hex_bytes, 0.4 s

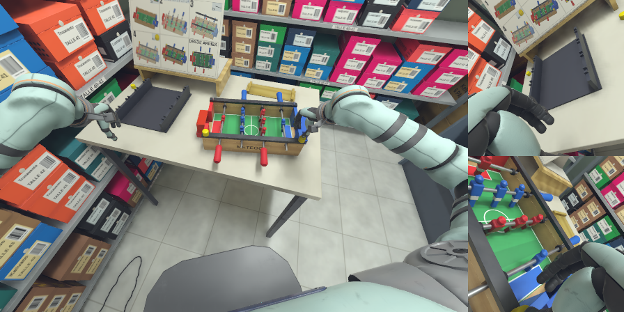R 235 437 417, 1 100 0, -28 0 96, 28, tips 11 19 103, 18 60 106, 3 60 105. L -330 380 352, 1 100 1, 25 1 -97, 38, tips 13 -14 105, 18 -65 106, 3 -64 105. Base. Head -12 49. Camera 552, 2 82 58, 100 -2 0

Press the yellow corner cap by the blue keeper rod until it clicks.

7F682176B8127F87FC9CC80A7FA80C80180F7F380080C8018027F280A80080080087F800800800800800800800800800800800800800800
